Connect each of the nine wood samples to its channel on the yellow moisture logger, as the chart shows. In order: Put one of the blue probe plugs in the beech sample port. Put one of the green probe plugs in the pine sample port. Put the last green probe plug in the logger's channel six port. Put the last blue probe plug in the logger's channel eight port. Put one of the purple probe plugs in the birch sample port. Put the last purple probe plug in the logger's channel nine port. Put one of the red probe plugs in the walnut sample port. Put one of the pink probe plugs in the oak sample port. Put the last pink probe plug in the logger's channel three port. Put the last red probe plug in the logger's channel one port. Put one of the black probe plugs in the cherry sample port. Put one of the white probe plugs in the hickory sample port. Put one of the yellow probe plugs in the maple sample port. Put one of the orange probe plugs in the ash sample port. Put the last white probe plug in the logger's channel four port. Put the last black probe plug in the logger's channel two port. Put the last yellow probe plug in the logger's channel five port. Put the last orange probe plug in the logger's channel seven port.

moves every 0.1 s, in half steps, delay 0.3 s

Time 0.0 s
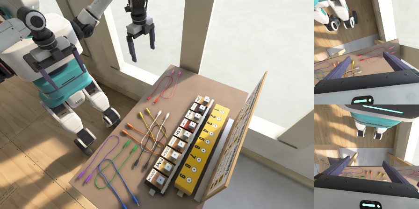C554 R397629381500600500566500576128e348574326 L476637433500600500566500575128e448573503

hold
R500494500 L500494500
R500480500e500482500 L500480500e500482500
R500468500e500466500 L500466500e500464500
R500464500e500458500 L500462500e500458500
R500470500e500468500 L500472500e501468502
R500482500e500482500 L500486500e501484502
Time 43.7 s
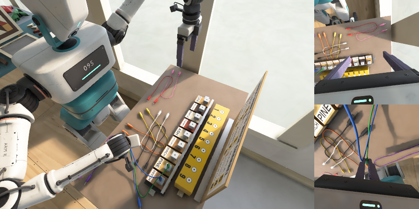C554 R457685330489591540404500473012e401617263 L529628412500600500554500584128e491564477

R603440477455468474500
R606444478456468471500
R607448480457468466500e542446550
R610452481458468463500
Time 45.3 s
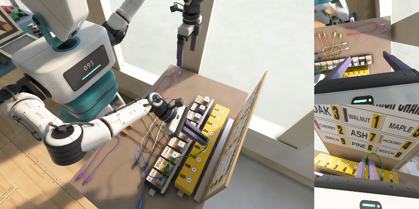C554 R542660317578553466460499408012e438600291 L529628412500600500554500584128e491564477

hold
hold
R498510496
R499520494
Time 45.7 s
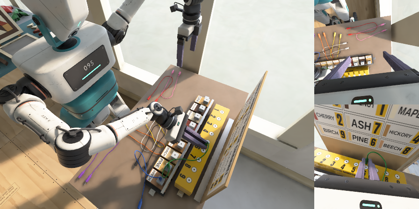C554 R544669317579551467462499408012e439606292 L529628412500600500554500584128e491564477

R499524494
R499524498
R499522498
R499518498
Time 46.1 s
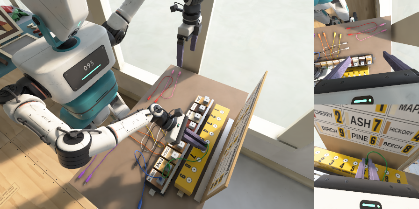C554 R543671316579551467462500408012e439607292 L529628412500600500554500584128e491564477

R499516498
hold
hold
R499516498
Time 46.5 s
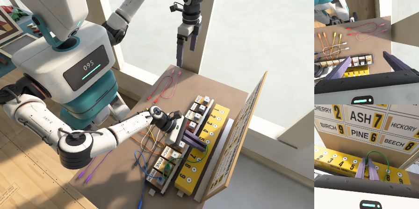C554 R543675316580551467462500408012e439610292 L529628413500600500554500584128e491564477

R499524498
R499532498502500504500
R501536497
R501532497
R499528498
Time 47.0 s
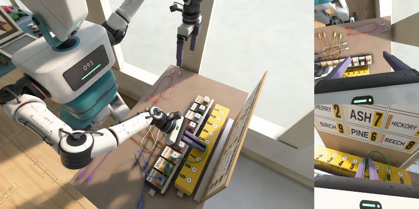C554 R543675316580550467462500408012e439611292 L529628413500600500554500584128e491564477

R499520498
R499512498
R499504498
R499496498501500502500
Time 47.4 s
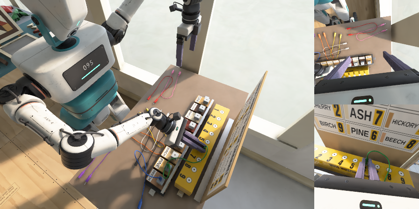C554 R543676316580549467462500408012e439612292 L529628413501600500554500584128e491564477

R499494498
hold
hold
R500498500
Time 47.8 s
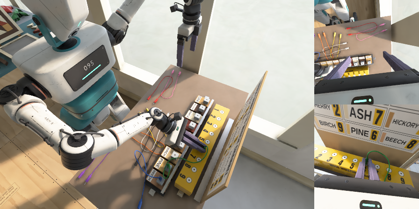C554 R543676316580551467462500407012e439611292 L529629412500600500554500584128e491565477

R500502500500502500516
hold
hold
hold
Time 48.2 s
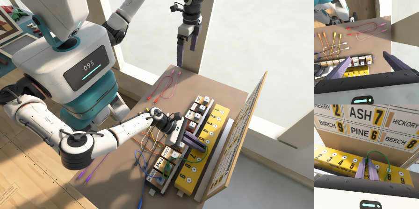C554 R543676316580551468462500407012e439611292 L529628412500600500554500584128e491564477

hold
hold
hold
hold
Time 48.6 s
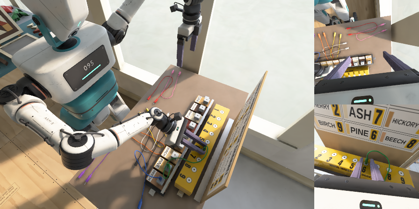C554 R543677316579551467461500408028e439611292 L529628412500600500554500584128e491564477

R486486507
R467468515e493470486
R449446520
R438434524500502500500
R434424521500512504500
R437424513503526510500
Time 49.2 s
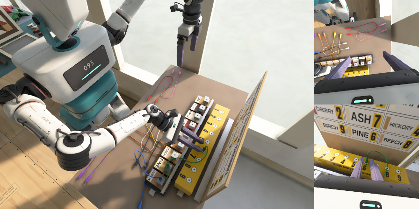C554 R539672318579551467462500408028e438608291 L529628412500600500554500584128e491564477

R447442498507542512500
R454466486510554515500
R453486480513558516500
R449500481515560515500e527502542
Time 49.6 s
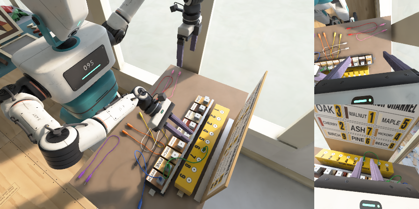C554 R525656321573555458450500413028e436598289 L529628412500600500554500584128e491564477

R448506482516560514500e522502538
R448508482517560511500e516484535
R446508483518558509500e509466529
R448506487519558506500e501456524
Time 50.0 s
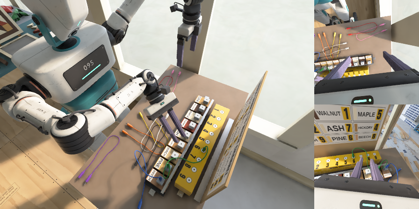C554 R514653317543567439418500442028e442596297 L529628412500600500554500584128e491564477

R449506489521558505500e500460521
R450506490520558503500e495466512
R450506490521558500500e492470502
R452506491521558498500e490480489
